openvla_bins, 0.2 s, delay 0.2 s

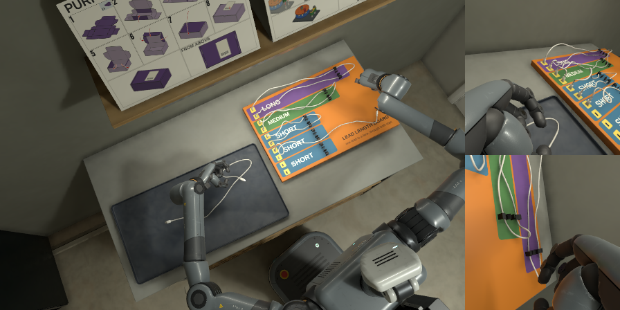R 551 -286 1473, 42 -9 90, -81 -47 33, 8, tips 18 29 108, 25 64 109, 6 44 75, -13 40 66. L -15 82 1431, 80 24 55, 5 89 -46, 11, tips 17 -27 107, 26 -65 109, 6 -44 75, -13 -40 67. Base. Camera 1508, -5 -29 -96

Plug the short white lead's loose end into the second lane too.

138 139 128 110 115 132 21 128 128 128 128 128 128 128 128 128 128 128 128 128 128 128 128 128 128 28 128 128 128 128 128 128 128 128 128 128 128 128 128 128 128
